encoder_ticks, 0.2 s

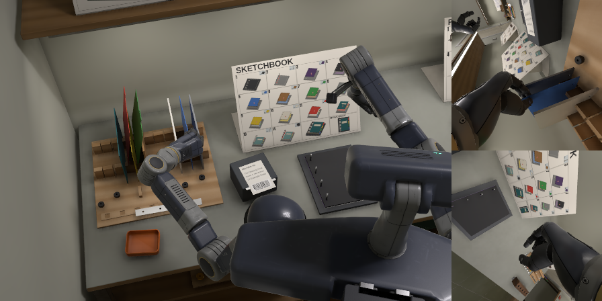R joints -23 90 -44 25 22 -99 -15, 622 20 289, -10 -65 -75, 72 47 -50, 9, tips 15 30 124, 15 64 126, 6 44 74, -10 40 66, -21 39 60. L joints 67 36 -14 70 73 -77 -143, 523 554 158, 83 35 -43, -39 92 0, 0, tips 17 -44 122, 20 -55 123, 6 -55 124, -10 -40 66, -22 -39 59. Torso joints 601. Base. Camera -494 141 1422, 61 18 -77, 23 -97 -4
1788,3071,1549,2331,2297,921,1881,9,15,30,124,15,64,126,6,44,74,-10,40,66,-21,39,60,2811,2453,1890,2848,2884,1166,420,0,17,-44,122,20,-55,123,6,-55,124,-10,-40,66,-22,-39,59,601,0,0,2048

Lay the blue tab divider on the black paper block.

1791,3069,1549,2339,2297,917,1883,9,15,30,124,16,64,126,6,44,74,-10,40,66,-21,39,60,2828,2483,1874,2908,2886,1140,500,0,21,-70,108,20,-40,116,4,-48,123,-10,-40,66,-21,-39,59,602,0,0,2048
